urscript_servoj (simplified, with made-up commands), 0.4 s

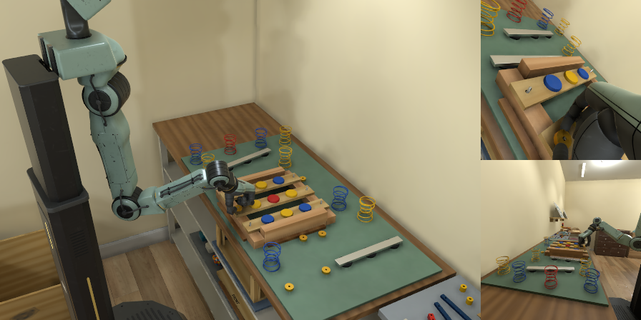R joints 40 -3 124 30 -97 -46, 442 -157 60, 0 0 -100, 96 28 0, 9, tips 20 36 128, 23 76 131, 8 52 84, -13 49 74. Torso joints 663. Camera -313 -1288 1112, 48 71 -52, 83 -56 -1
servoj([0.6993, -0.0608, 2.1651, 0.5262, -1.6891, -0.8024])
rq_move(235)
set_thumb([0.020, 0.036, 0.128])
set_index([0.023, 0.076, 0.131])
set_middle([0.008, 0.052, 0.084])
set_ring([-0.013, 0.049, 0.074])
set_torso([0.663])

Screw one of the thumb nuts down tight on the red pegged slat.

servoj([0.6316, -0.1375, 2.2392, 0.3411, -1.5448, -0.4949])
rq_move(255)
set_thumb([0.024, 0.052, 0.121])
set_index([0.027, 0.058, 0.122])
set_middle([0.008, 0.052, 0.079])
set_ring([-0.013, 0.050, 0.071])
